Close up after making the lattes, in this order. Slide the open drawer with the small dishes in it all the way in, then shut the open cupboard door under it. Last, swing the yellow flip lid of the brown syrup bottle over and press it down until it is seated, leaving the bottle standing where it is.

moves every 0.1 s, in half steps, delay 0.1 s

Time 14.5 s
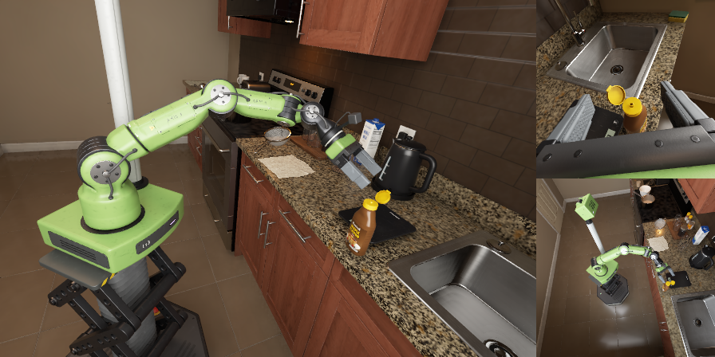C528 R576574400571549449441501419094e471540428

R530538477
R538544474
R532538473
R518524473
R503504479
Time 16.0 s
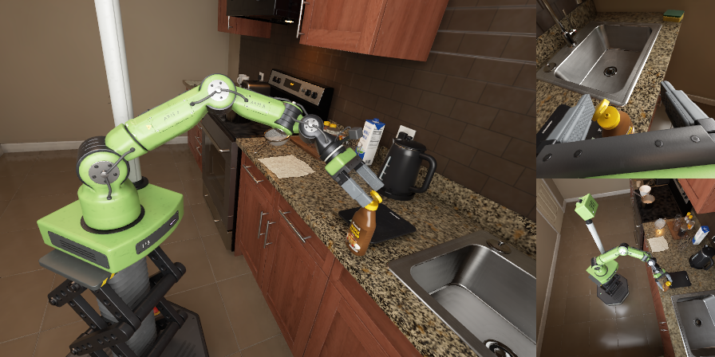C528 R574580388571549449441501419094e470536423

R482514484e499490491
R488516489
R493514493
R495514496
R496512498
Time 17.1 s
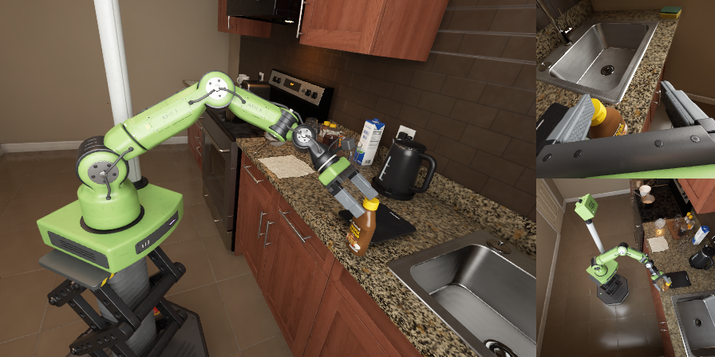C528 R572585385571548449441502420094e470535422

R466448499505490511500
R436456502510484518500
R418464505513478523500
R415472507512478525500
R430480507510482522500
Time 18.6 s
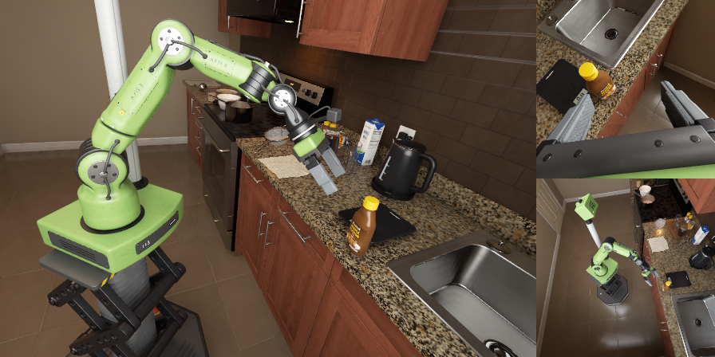C528 R549572387565570471459500409094e449510410

hold
hold
hold
hold
hold
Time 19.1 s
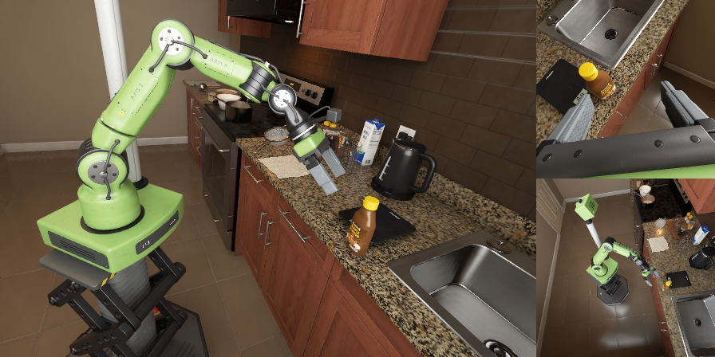C528 R549572387565570471459500409094e449510410

done
